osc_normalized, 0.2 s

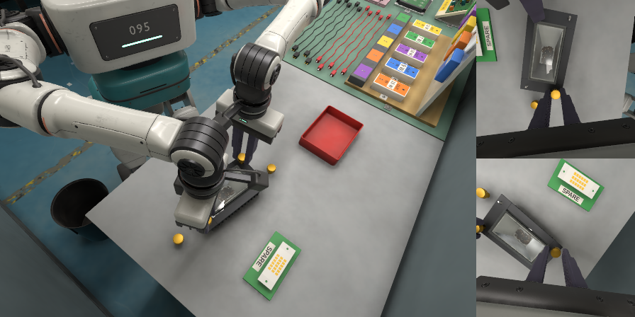R 579 -61 76, 0 0 -100, 68 -74 0, 30. L 483 90 77, 0 0 -100, -89 -46 0, 20. Base. Camera 763 -142 613, -43 34 -84, 53 85 7

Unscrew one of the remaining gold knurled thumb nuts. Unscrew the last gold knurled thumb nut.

[0.001, -0.004, -0.001, 0.004, -0.006, -0.712, 0.52, 0.000, 0.000, 0.000, 0.003, 0.006, 0.714, 1.00, 0.000, 0.000, 0.000]
